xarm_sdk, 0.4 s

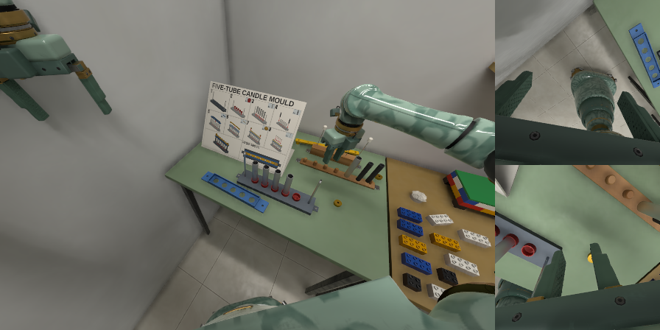R 479 -391 962, -2 -1 -100, 10 -99 1, 33. L 523 272 1201, 0 1 -100, 0 -100 -1, 110. Base. Camera 141 -16 1379, 66 -14 -74, -21 -98 0
right.set_servo_cartesian([478.6, -391.3, 961.5, 179.4, 1.4, 5.9])
right.set_gripper_position(254)
left.set_servo_cartesian([522.7, 272.4, 1201.3, -179.7, 0.0, 0.1])
left.set_gripper_position(850)
base.move(0.0, 0.0, 0.0)

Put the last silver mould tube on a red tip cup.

right.set_servo_cartesian([489.9, -489.8, 959.1, 179.5, 1.1, 5.9])
left.set_servo_cartesian([522.9, 272.3, 1201.2, -179.6, 0.0, 0.1])
